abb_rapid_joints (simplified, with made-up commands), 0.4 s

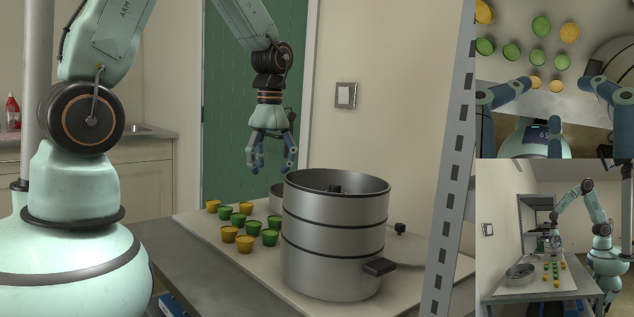R joints -4 12 118 -1 45 111, 401 26 206, -1 -1 -100, -27 -96 1, 66, tips 0 -41 146, 36 20 146, -35 20 146. Torso joints 306. Base. Camera -121 -662 394, 53 83 -19, 85 -53 3
MoveAbsJ [-4.0,12.3,118.1,-1.1,44.6,110.6], v10, fine, tool0;
g_MoveTo 66.0;
Set_thumb [0.0,-41.3,146.1];
Set_index [35.5,20.5,146.2];
Set_middle [-35.2,20.5,146.4];
Set_torso [306.4];
Set_base [0.0,0.0,0.0];

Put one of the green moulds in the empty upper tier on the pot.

MoveAbsJ [-14.7,19.9,119.7,-2.8,35.4,110.2], v300, fine, tool0;
g_MoveTo 66.4;
Set_thumb [0.0,-41.5,146.1];
Set_index [35.6,20.8,146.0];
Set_middle [-36.1,20.9,146.0];
Set_base [-0.1,0.1,0.0];
